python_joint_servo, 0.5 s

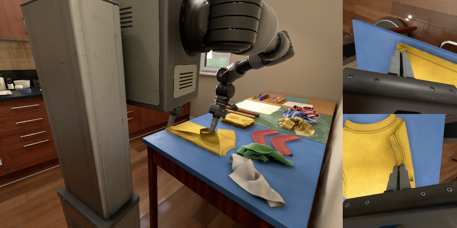R joints 87 17 -118 88 -63 22 84, 444 -139 926, -40 10 -91, -89 21 41, 3. L joints 83 3 -125 70 -69 25 53, 465 133 879, -40 10 -91, 89 -22 -41, 4. Torso joints 853. Base. Camera -308 -358 1266, 80 50 -33, 53 -85 2
right.servo_j([1.523, 0.290, -2.055, 1.537, -1.107, 0.392, 1.474])
right.gripper.move(0.003)
left.servo_j([1.450, 0.055, -2.177, 1.213, -1.209, 0.432, 0.918])
left.gripper.move(0.004)
torso.move(0.853)
base.move(0.000, 0.000, 0.000)

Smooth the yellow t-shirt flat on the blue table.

right.servo_j([1.452, 0.172, -2.164, 1.157, -1.124, 0.628, 1.236])
right.gripper.move(0.000)
left.servo_j([1.415, -0.087, -2.326, 0.922, -1.263, 0.685, 0.745])
left.gripper.move(0.003)
torso.move(0.845)
